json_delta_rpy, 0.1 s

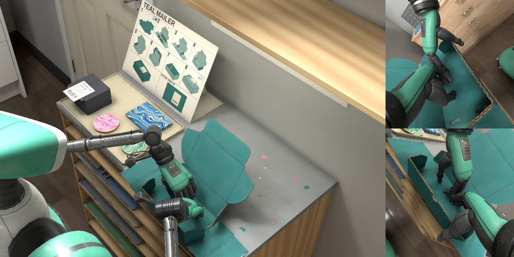R 441 -55 840, -6 -3 -100, 92 40 -7, 93, tips 15 -8 124, 21 101 125, 4 99 124, -12 101 122, -27 98 105. L 493 32 837, 6 -2 -100, 3 100 -2, 26, tips 15 -30 123, 20 -71 124, 4 -72 125, -12 -73 122, -28 -75 109. Base. Camera -103 -717 2083, 47 53 -70, 75 -66 1

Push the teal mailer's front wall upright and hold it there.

{"right": {"grip": 0.98}, "left": {"grip": 0.36}}
